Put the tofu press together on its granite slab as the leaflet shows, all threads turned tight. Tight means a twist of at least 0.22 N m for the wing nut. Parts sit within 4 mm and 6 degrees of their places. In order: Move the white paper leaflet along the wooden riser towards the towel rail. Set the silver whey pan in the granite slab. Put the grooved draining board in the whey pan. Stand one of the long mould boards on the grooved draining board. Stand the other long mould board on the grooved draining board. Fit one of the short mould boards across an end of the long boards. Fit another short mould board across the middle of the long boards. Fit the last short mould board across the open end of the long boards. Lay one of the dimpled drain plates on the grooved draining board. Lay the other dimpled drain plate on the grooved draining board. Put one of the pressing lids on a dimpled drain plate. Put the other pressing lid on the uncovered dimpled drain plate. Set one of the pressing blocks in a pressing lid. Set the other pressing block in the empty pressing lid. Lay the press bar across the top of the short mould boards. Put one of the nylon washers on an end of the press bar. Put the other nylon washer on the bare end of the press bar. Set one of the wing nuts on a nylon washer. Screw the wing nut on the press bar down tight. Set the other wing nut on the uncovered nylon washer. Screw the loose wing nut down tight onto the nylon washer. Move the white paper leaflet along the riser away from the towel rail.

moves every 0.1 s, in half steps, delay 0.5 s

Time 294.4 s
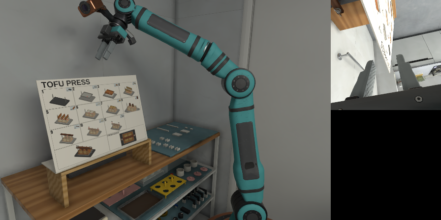C513 R439496462466583456578498438036

hold
hold
hold
hold
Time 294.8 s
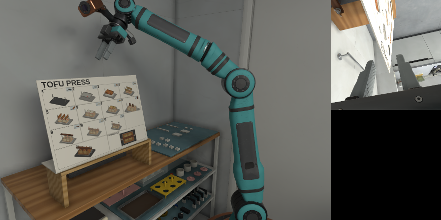C513 R439496462466583456578498438036

done
